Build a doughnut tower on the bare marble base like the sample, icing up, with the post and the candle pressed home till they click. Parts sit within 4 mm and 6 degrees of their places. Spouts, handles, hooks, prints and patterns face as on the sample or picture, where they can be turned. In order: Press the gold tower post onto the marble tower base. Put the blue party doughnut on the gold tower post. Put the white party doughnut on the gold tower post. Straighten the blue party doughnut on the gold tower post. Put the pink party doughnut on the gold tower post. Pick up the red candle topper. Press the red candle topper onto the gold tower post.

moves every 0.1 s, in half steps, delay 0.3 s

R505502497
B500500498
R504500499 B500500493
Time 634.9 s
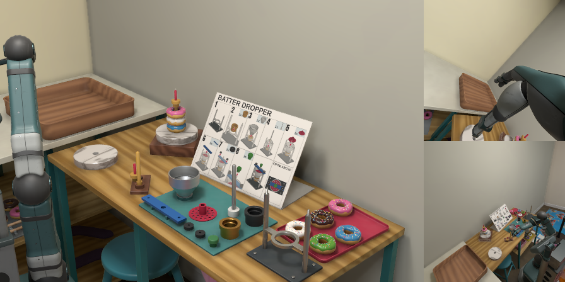C524 R358640683487588546487452587096t515488623i521606624m504606625e381689597

B500500484
B499500475
B499500468
B499500461
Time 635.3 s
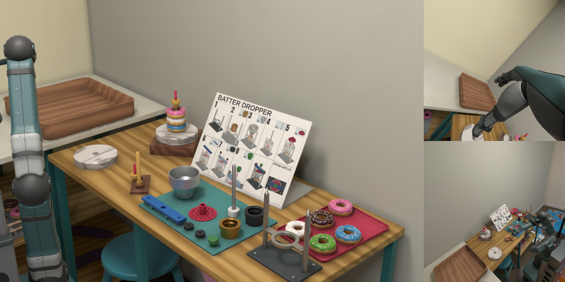C524 R359640683488588546488452587096t515488623i521606624m504606625e381689597

R507502498 B500500454
B499500446
B499500440
R505500497 B499500435
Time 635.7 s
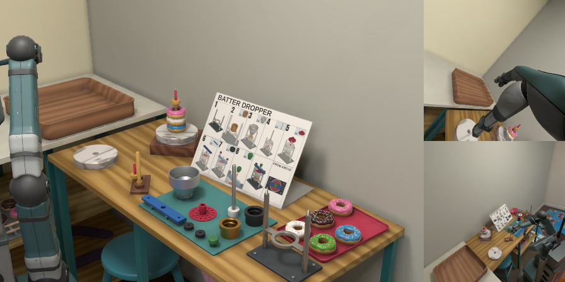C524 R367640683493588548498452588096t515488623i521606624m504606625e379689595

B499500430
B498500425
B498500421
B498500418
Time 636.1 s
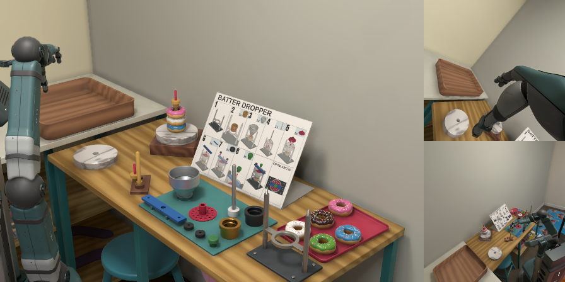C524 R379640681501588548512452587096t515488623i521606624m504606625e377689593

B498500414
B498500412
B498500412
B499500411
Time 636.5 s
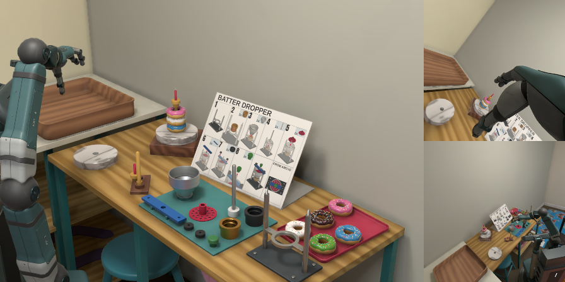C524 R397640674513588546534452581096t515488623i521606624m504606625e372689589

B499500412
B499500413
B498500416
B498500418
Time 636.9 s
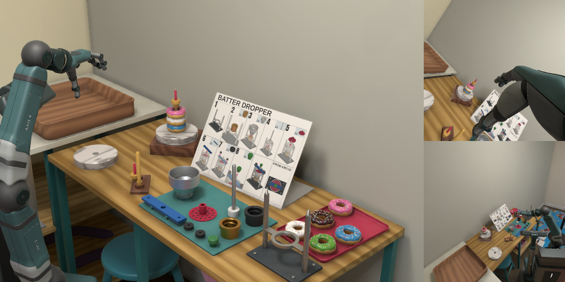C524 R413640663525588541553452570096t515488623i521606624m504606625e366689588

B498500421
B499500426
B499500431
B499500436
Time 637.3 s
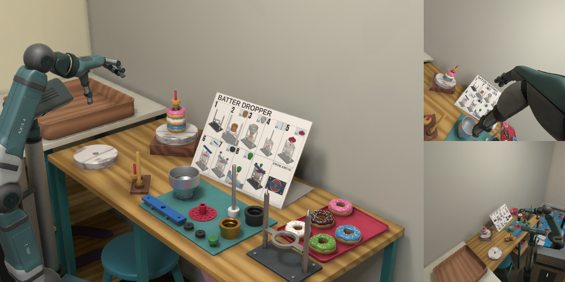C524 R424640649534588534568452555096t515488623i521606624m504606625e362689588

B498500441
B499500448
B499500455
B499500463
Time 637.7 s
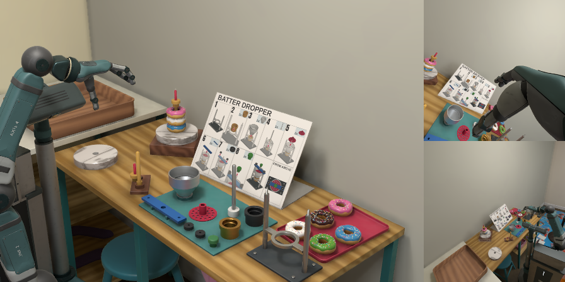C524 R431640637539588528577452542096t515488623i521606624m504606625e358689589

B499500470
B500500478
R500500500 B500500486
hold
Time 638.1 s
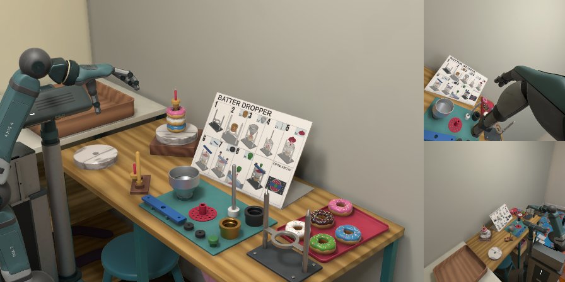C524 R433640630542588523582452532096t515488623i521606624m504606625e356689589

B508500505
R500500500 B522501517
B539501531
B550502539
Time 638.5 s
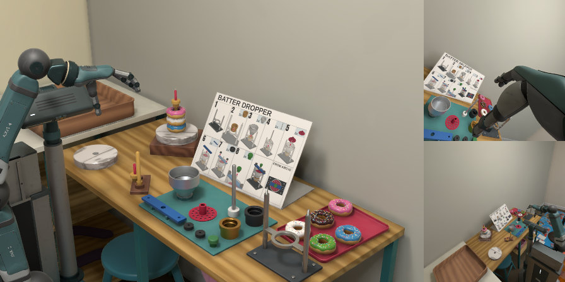C524 R434640628543588522582452531096t515488623i521606624m504606625e356689589

R500500500 B555502543
B552502541
B544502533
B529501523
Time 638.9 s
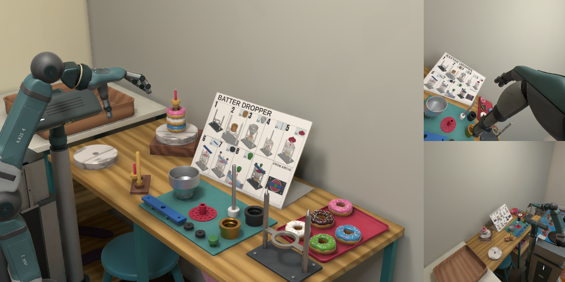C524 R443640622541588526579452538096t515488623i521606624m504606625e366689579

R488498498 B512501509
B501500507
B499500517
B499500532
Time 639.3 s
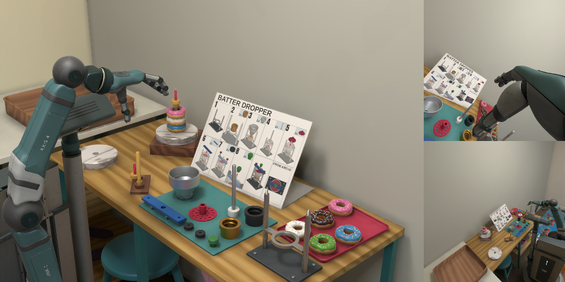C524 R454640617538588529576452544096t515488623i521606624m504606625e382689566

B500500545
B500500556
R499500496 B500500564
B500500571
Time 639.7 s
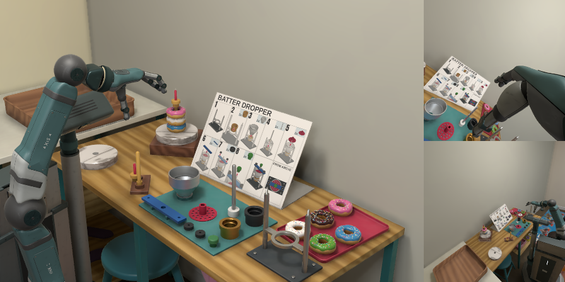C524 R451640624536588531573453549096t515488623i521606624m504606625e382689566

R499500496 B500500577
B500500580
B500500581
B500500579
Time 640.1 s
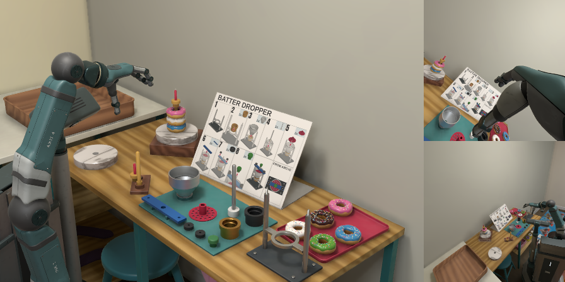C524 R441639637529588539561452564096t515488623i521606624m504606625e387689566

B500500577
B500500570
B500500563
B500500553
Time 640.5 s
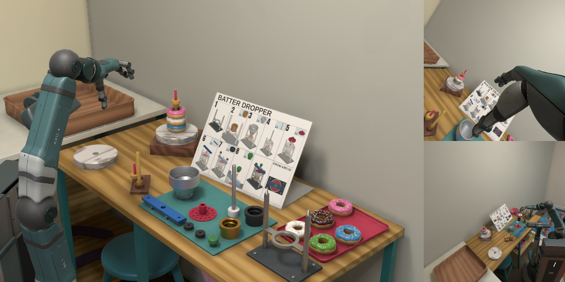C524 R429639647520588544547452575096t515488623i521606624m504606625e390689567

B500500543
B500500531
R504502495 B500500518
hold
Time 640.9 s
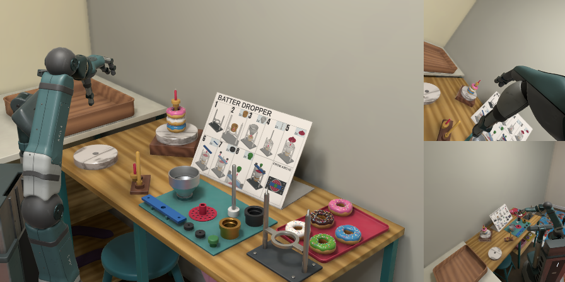C524 R418639654513588546533452581096t515488623i521606624m504606625e393689568

hold
hold
R512512508497502501500t500503501i500497501m500496500 B500500500
R522524522494504500500t500512501i500488501m500488500
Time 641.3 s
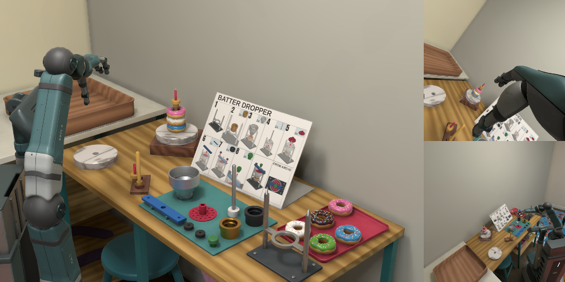C524 R415640655510588547529452583096t515488623i521606624m504606625e394689569

R535544541489506501500m500488500
R542558551485506501500t500512500i500489500m500488500
R551572558480506504500t500511500i500490500m500488500
R554582561477506505500t500512500i500488500m500488500
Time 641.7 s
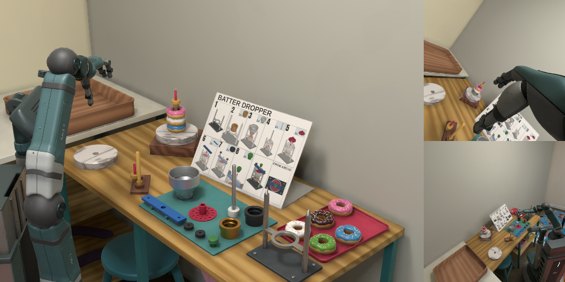C524 R418644660511590543531456584082t515498625i521595626m504596625e394689570

R553588559477506505500t500513500i500489500m500488500
R549594556475504505500t500511500i500489500m500489500
R543598549475502507500t500504500i500498500m500498500
R539602542474502509500t501516497i500489498m500495498
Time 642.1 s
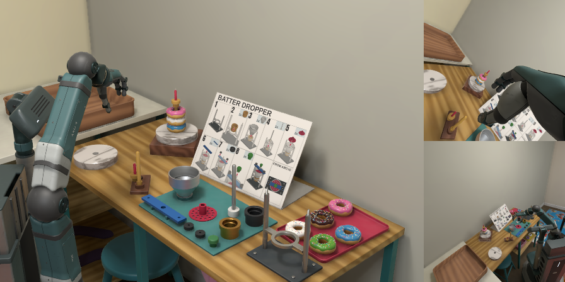C524 R427658671510595530536469588059t515509624i521583626m504584625e395688574

R534598532474502509500t500503500i500497500m500498500
R528590526476502509500t501509499i500491499m500494500
R520570515483500507500t499495501i500502501m500499501
R513546506488500505500
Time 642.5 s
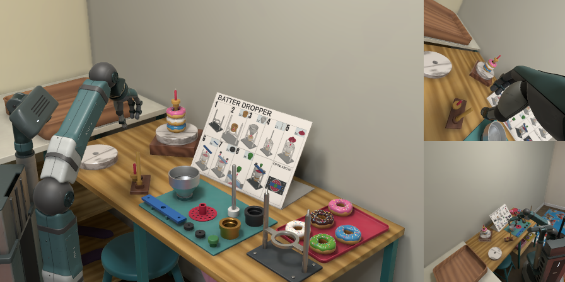C524 R435681682504599510539490592034t516524623i521572625m504575624e398687583

R507522498
Rt500498500
hold
hold
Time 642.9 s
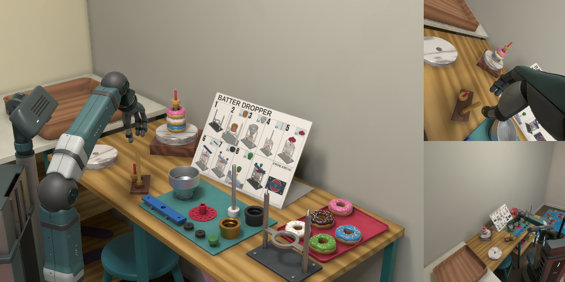C524 R437692684500600500540500592038t515520624i521573626m504574625e399687585

R505500497
hold
R505508497
R503520499
R502538501t500505500i500494500m500495500
R501558503
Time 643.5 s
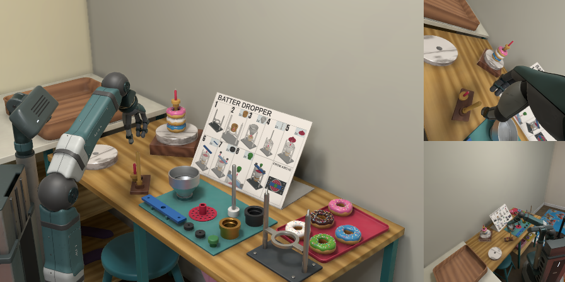C524 R437692684500600500540500592039t515519624i521574626m504574625e399687585

R504570501502500501500m500495500
R503576499t500499500m500499500
R504572495t500506499i500495499m500498499
R504562495t500502500i500499500m500499500
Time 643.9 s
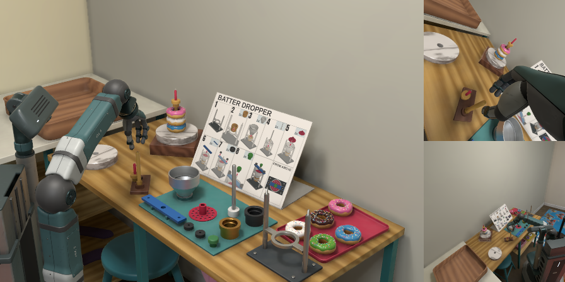C524 R437700685500600500539500592032t515523624i521570626m504570625e398687583

R503550497t500505499i500496499m500498499
R503536497t500500501i500502500m500499500
R504524495
Rm500500501
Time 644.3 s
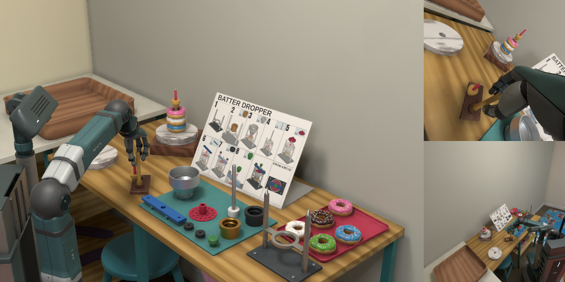C524 R437714685500600500540500592025t515527624i521565625m504568625e396688577

hold
hold
hold
hold
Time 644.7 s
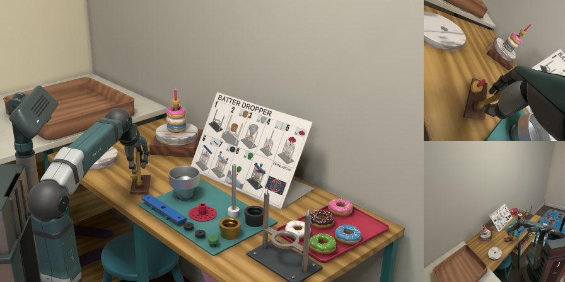C524 R437720685500600501540499592025t515527625i521567625m504567625e395688576

hold
R506500496
R506500494500500500500
R506502496
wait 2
Rt500505500i500497500m500496500
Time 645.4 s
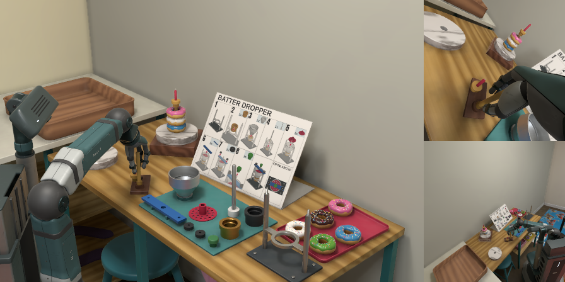C524 R437719685500600500540500592025t515527625i521567625m504567626e395688576

Rt500506500i500496500m500494500
Rt500506500i500495500
Rt500506500i500495500m500494500
Rt500505500i500495500m500494500
Rt500505500i500495500m500494500
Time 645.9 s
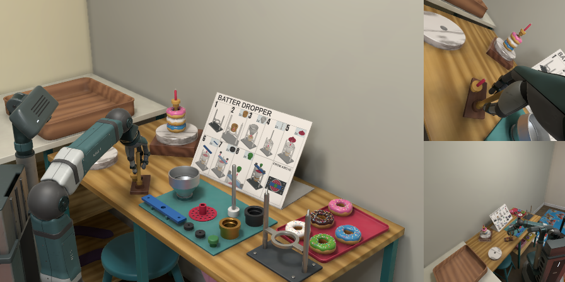C524 R437720685500600500540500592017t515531625i521564625m504563626e395688576

Rt500505500i500495500m500494500
Rt500501499i500495500m500499499
Rt500505498i500498499m500498498
Rt501510497i500496498m500497498
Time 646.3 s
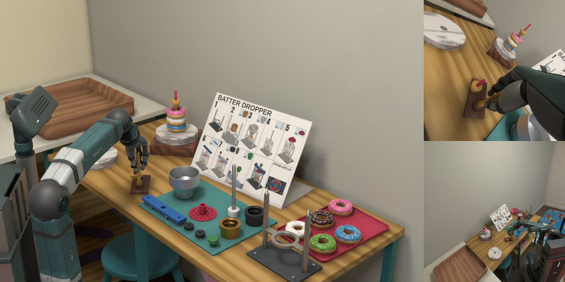C524 R437720685500600500540500592007t515536625i521559626m504557626e395688576

Rt501513496i499495498m500496499
Rt501510497i499496498
Rt500508497i499495498
hold
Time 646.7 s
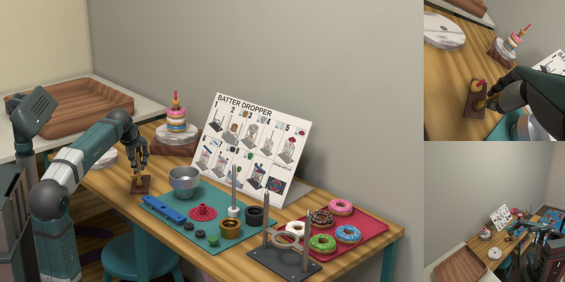C524 R437720685500600500540500592004t516537625i521557625m504556625e395688576

hold
R504484495
R504466495
R501444498
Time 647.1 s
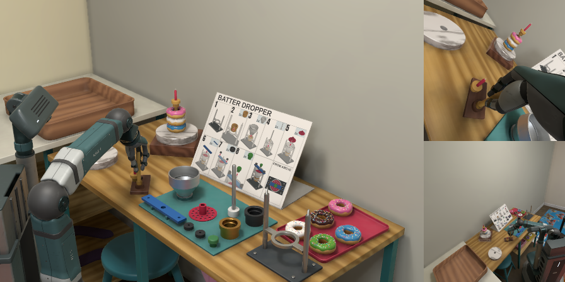C524 R437720685500600500540500592004t516538624i521558625m504556626e395688576

R495428503500496500500
R469428517500488500500
R443444532499482502500
R426472548499476502500t500509497i500494498m500496498
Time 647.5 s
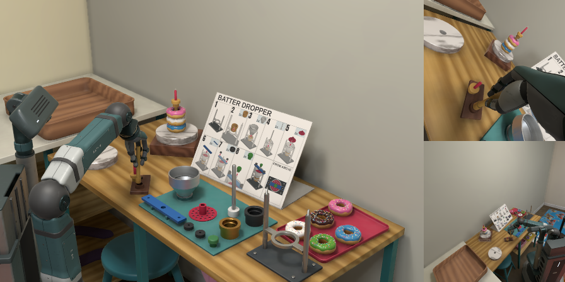C524 R437711685500600500540500592004t516538624i521558625m504556626e397688579

R419494558500474500500t500510497i500493498
R419504571500476500500t500511496m501495497
R424508579501478503500
R431510585501482503500
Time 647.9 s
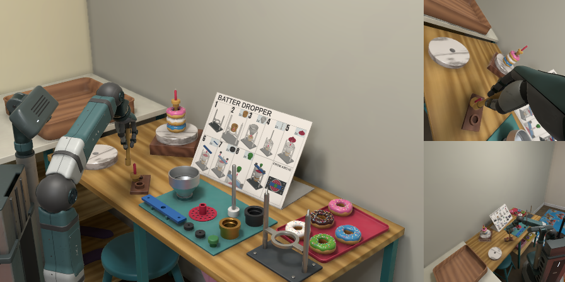C524 R425701693500600500527500596004t516538624i521558625m504556626e400687587

R434510588502484501500
R437512591502484501500
R441514592502486501500
R443514593502488501500
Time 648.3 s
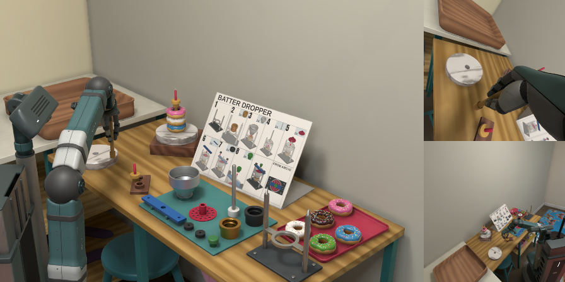C524 R411702710500600499512501599003t516538624i521557625m504556625e401689602

R444518589500490500500
R450526578502490501500
R458532564502492501500
R474532536
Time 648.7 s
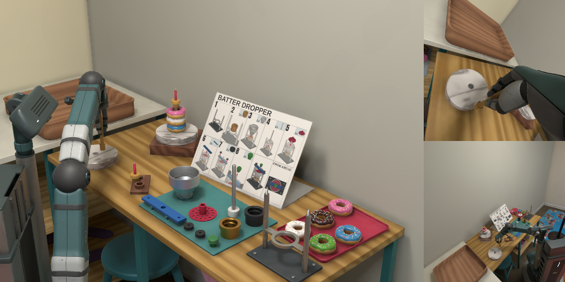C524 R401705727500600499503500600003t516538624i521557625m504556625e401694618

R487532515
R496518499
R499508497
hold
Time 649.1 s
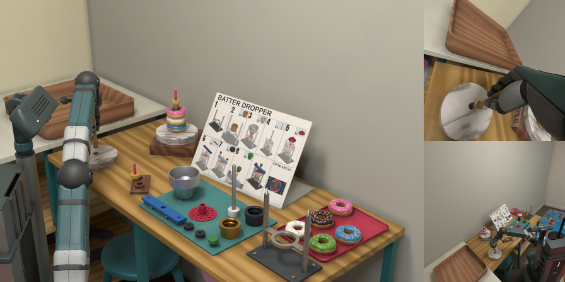C524 R393711741500600499498501600003t516538624i521557625m504556625e399701633

hold
hold
hold
hold
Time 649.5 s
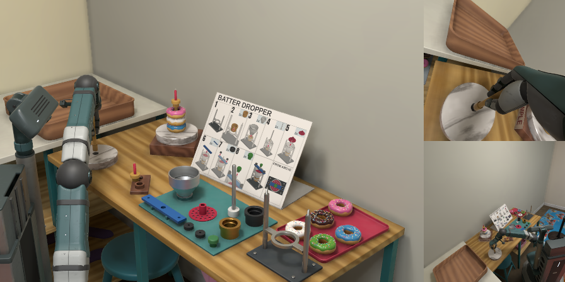C524 R392713742500600500498500600003t516538624i521557625m504556625e398701632

R499502497
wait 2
R499500496
Ri499492497
R499504496501498498500
R499514497501496496500
R499520497501494496500
R499518497
R501514496
R501516496
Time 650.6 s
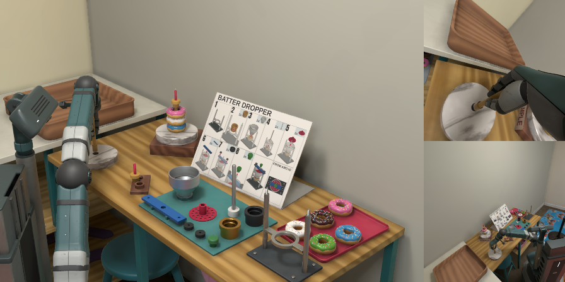C524 R392714742501600500496500600003t516538624i521557625m504556625e398700631

R501520498
R499522497
R499518496
hold
